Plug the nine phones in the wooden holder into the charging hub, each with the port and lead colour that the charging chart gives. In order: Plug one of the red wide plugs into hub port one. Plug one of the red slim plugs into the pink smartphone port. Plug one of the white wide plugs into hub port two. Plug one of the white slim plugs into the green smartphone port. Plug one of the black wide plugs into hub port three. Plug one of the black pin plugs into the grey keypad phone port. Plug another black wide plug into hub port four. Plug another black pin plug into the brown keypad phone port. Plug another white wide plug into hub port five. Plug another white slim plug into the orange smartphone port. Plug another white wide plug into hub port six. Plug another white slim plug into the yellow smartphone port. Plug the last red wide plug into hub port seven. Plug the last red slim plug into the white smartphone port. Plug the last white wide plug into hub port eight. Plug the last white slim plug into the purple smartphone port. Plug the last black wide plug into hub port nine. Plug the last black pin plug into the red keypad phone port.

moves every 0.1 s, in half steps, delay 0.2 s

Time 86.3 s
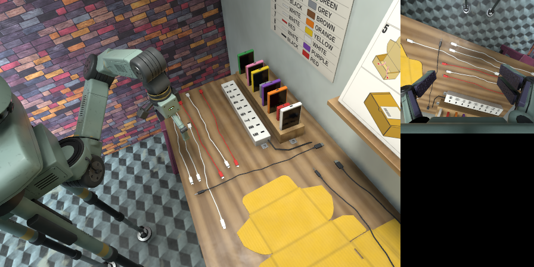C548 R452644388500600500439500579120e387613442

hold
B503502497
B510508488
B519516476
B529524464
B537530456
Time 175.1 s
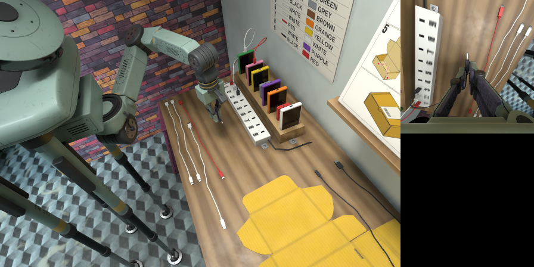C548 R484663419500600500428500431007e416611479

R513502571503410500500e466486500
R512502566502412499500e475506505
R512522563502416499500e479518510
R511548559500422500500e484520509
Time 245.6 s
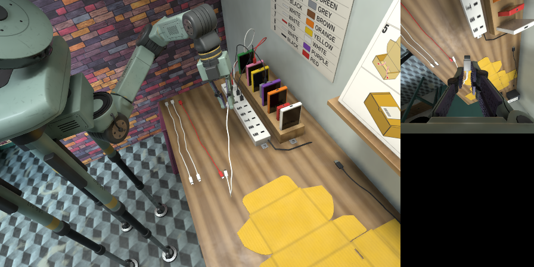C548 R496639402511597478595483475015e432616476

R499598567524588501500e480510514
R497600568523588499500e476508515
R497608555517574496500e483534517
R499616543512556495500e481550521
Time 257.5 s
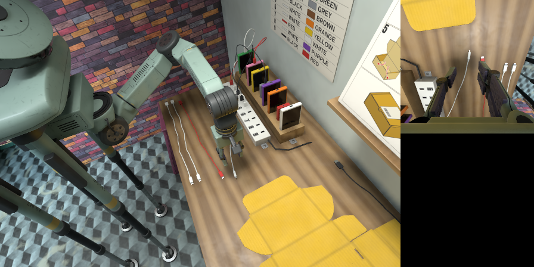C548 R494678374500600501405500470047e456617455

R500514500
hold
R500500500500502500500
hold
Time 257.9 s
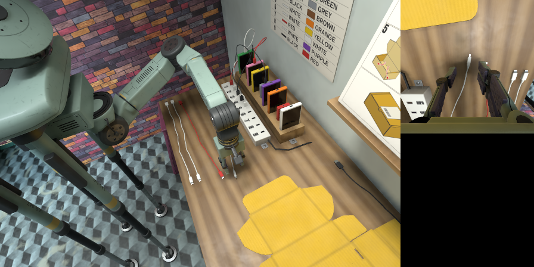C548 R494685374500600500405500470047e456619456

hold
hold
R497520500500512500469
R494536500500520500500
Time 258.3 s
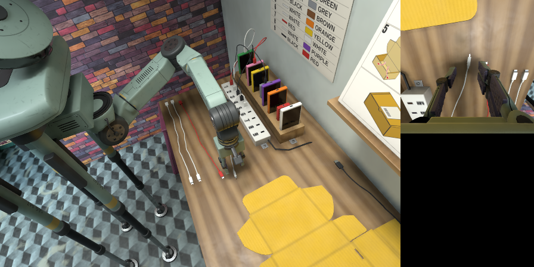C548 R494685374500600500404500471047e456619456

R496530498498516501500
R500512500
R501512502500502500500
R500520500
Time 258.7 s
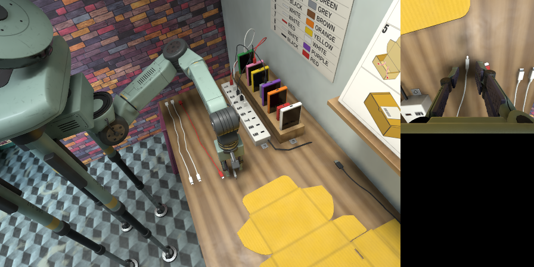C548 R493690374500600499402500480027e457622456

R499516498
hold
hold
R501500502500500500491
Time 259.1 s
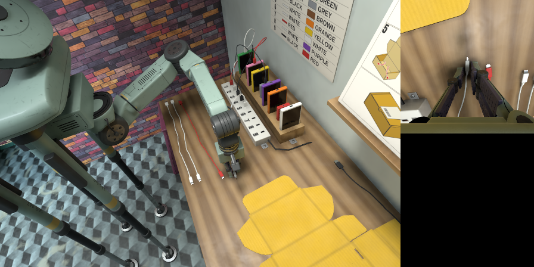C548 R493693374500600500402500481016e458623456

hold
hold
hold
hold
hold
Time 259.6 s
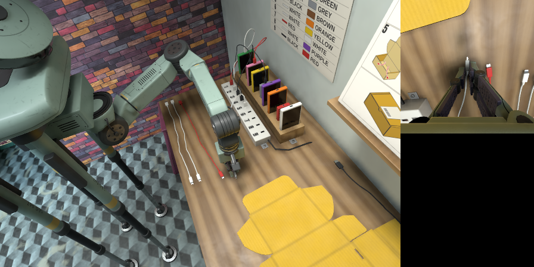C548 R493693374500600500402500481008e458623456

hold
hold
R500470500
R500438500
R500400503500498500500
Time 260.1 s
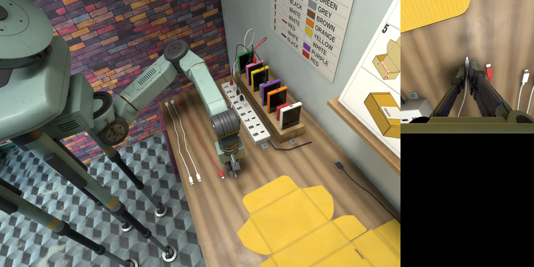C548 R494691374500600500402500481007e457623456

R499384508500492500500
R501392536500466500500e469462516
R503416566500438500500e460488536
R504456588500418500500e448496550
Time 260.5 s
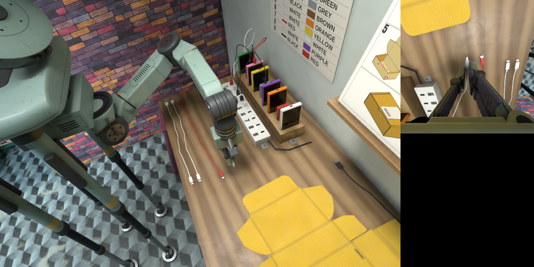C548 R494669377500600500404500471007e453613457

R503486597500408503500
R502500598500406503500
R503502597501406502500e442506546
R503502597503408500500e447514542
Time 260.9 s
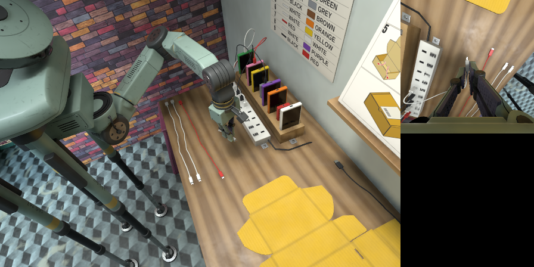C548 R495663396500600499440499420007e440611468

R503504597501408502500
R503516597501410502500
R503536590500416500500
R502570561502442499500
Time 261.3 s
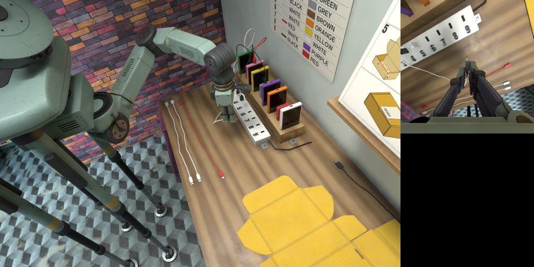C548 R496665416500600499503499400007e428612476

R502596530502470499500
R501592507
R500570503
R499536498500500500500
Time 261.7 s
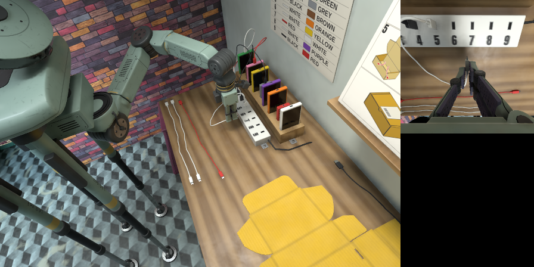C548 R496682425500600500531500405007e425617480

R499512498
hold
hold
hold
R505500503500500506500
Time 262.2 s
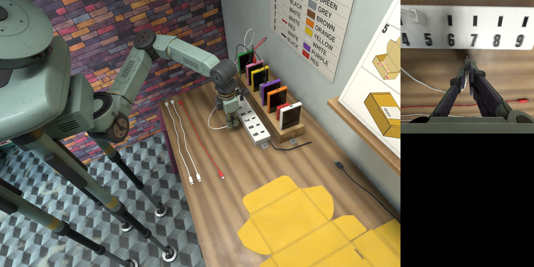C548 R496686425500600500531500405007e425619480

R511500504496502511500
R514502504495502515500
R513502502495500515500
R511500504496500514500
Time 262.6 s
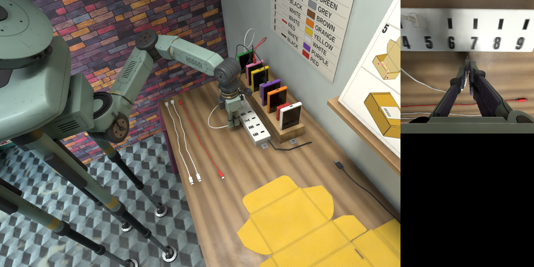C548 R498686425493600497530500405007e429620479

R511498504496500514500
R512498505496500511500
R513496502496500508500
R511492504500500500500
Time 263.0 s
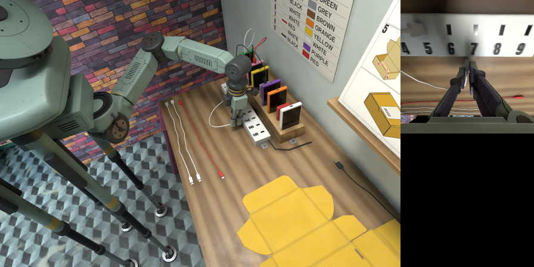C548 R500686426483598494530500405007e434622477

R512490505504500492500
R512490505505500488500
R512492505505500485500
R512492505507500484500
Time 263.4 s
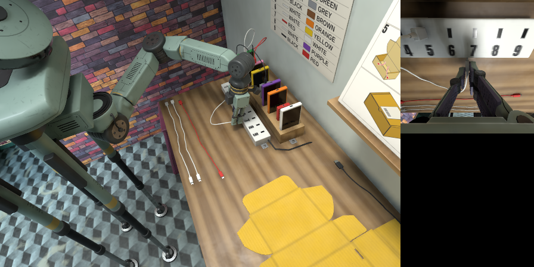C548 R501684426485599495530500405008e434621476

R511492504505500485500
R512492505504500483500
R514494507504500483500
R516496507505498488500
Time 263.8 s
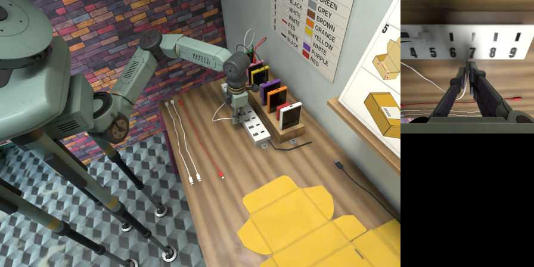C548 R502683427494600498530500404008e431619477

R518496506504498492500
R515498505
R508498504
R501492502
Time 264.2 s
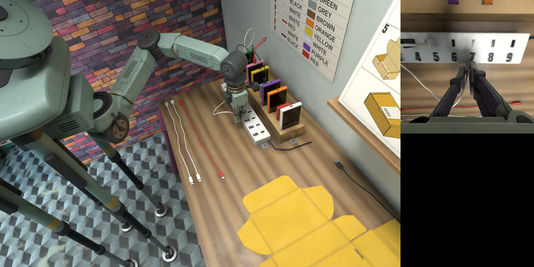C548 R505682427499600500530500405008e430618477

R497484500
R494478500
R493480498
R496486498
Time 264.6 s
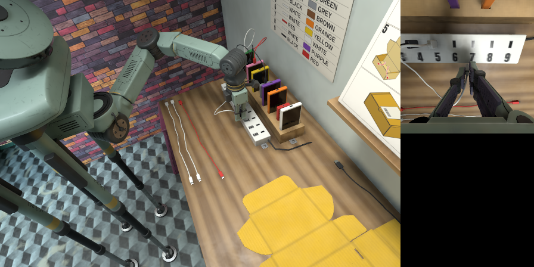C548 R504679427500600500530500405008e429617477

hold
hold
hold
hold
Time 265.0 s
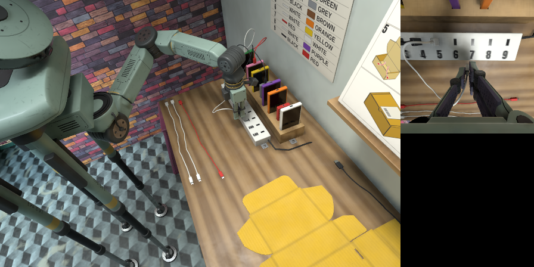C548 R504677427500600500530500405008e429616477

hold
R496474498
R492442496
R487404498
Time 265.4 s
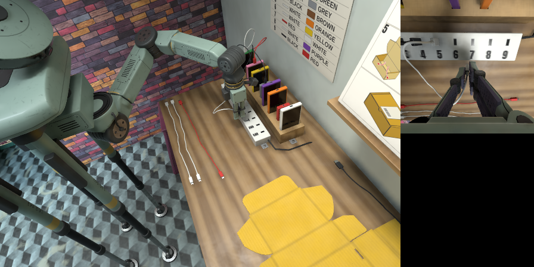C548 R504676427500600500530500405008e428615477

R486382499
R491368508498500504500
R501374523496500508500e505462478
R525394555495500515500
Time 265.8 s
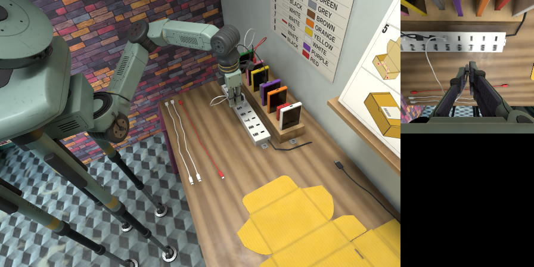C548 R501652427500600500530500405008e425605474

R550422578493500519500
R578450565494500518500
R598472538496500517500
R608486503e612496397
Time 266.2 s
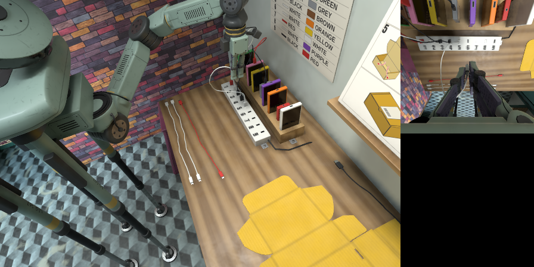C548 R510634440489599495530498405008e435602466

R606498476501500504500e601488381
R598506461e591496373
R590526461e583520382
R572546470e564534409
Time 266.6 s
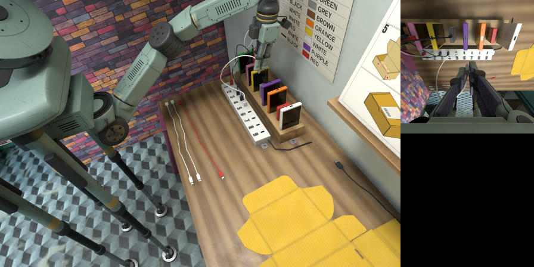C548 R532633436482598493530498405008e457602442

R542556485e527524467
R516548497e498508513
R503528503
hold
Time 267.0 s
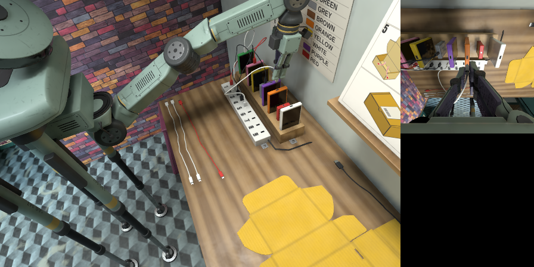C548 R541642432483598494530499405008e465607432

hold
hold
hold
hold
